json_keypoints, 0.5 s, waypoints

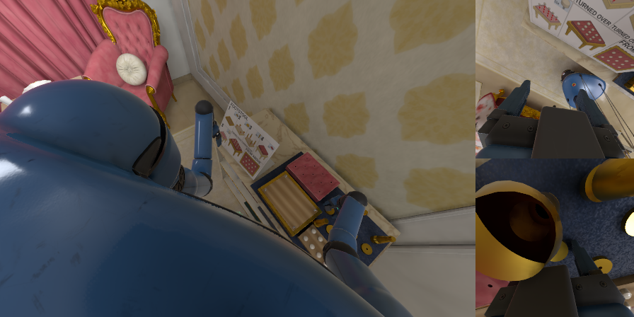R 527 -289 26, 0 1 -100, -54 -84 0, 66. L 427 448 230, 0 0 -100, 0 -100 0, 94. Base. Camera 84 38 945, 40 27 -87, 57 -82 0
{"right": {"points": [526.7, -289.5, 146.4, 549.5, -252.6, 26.5, 503.5, -325.1, 26.2]}, "left": {"points": [427.1, 447.6, 349.6, 427.4, 390.7, 229.5, 427.2, 504.7, 229.7]}, "base": [0.0, 0.0, 0.000]}

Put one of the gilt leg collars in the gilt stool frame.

{"right": {"points": [526.5, -288.8, 145.4, 542.8, -262.5, 25.4, 509.7, -314.8, 25.5]}, "left": {"points": [427.5, 447.6, 349.5, 427.8, 390.6, 229.5, 427.6, 504.6, 229.5]}}
